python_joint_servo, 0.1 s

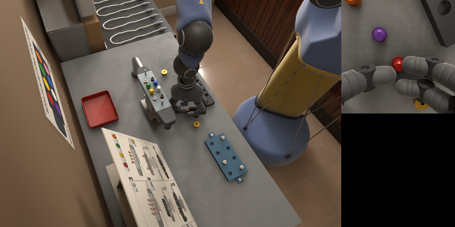R joints -19 113 0 119 -59 16 24, 536 -573 13, -2 14 -99, -20 97 14, 2, tips 0 -14 159, 15 14 161, -15 8 158. Torso joints 579. Base. Camera 992 -527 769, -49 -12 -86, -34 94 6
arm.servo_j([-0.326, 1.969, 0.002, 2.072, -1.027, 0.286, 0.420])
arm.gripper.move(0.002)
arm.move_thumb(0.000, -0.014, 0.159)
arm.move_index(0.015, 0.014, 0.161)
arm.move_middle(-0.015, 0.008, 0.158)
torso.move(0.579)
base.move(0.000, 0.000, 0.000)

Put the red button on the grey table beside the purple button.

arm.servo_j([-0.328, 1.968, 0.002, 2.071, -1.025, 0.284, 0.419])
arm.gripper.move(0.000)
arm.move_thumb(0.000, -0.010, 0.156)
arm.move_index(0.015, 0.008, 0.158)
